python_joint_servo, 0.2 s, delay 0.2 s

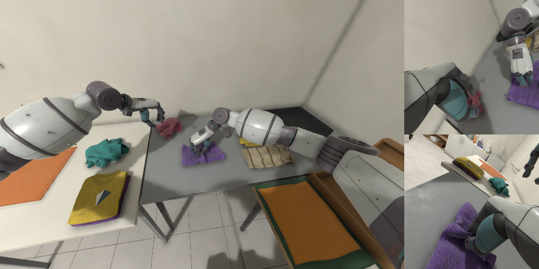R joints 86 42 -72 92 98 -62 -53, 706 -86 827, 0 3 -100, -3 100 3, 4, tips 23 37 154, 30 61 154, 10 62 155. L joints 90 48 -61 103 71 -55 5, 788 116 1007, 13 -12 -98, -70 69 -18, 25, tips 22 -35 153, 30 -81 154, 6 -80 154. Torso joints 451. Base. Head -10 42. Camera 213 -14 1414, 73 -13 -67, -17 -98 0
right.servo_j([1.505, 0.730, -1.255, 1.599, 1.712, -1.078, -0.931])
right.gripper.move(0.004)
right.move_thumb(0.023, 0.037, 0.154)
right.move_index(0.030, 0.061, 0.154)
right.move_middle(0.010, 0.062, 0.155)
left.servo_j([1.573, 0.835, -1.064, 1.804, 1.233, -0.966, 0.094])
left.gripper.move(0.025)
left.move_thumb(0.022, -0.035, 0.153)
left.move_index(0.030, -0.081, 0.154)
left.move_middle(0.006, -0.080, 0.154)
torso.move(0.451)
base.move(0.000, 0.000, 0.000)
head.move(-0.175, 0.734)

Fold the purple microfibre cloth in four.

right.servo_j([1.511, 0.750, -1.212, 1.619, 1.764, -1.100, -0.935])
right.gripper.move(0.000)
right.move_thumb(0.026, 0.077, 0.138)
right.move_index(0.028, 0.038, 0.143)
right.move_middle(0.007, 0.049, 0.148)
left.gripper.move(0.024)
left.move_thumb(0.021, -0.035, 0.153)
left.move_middle(0.006, -0.081, 0.154)
head.move(-0.176, 0.735)
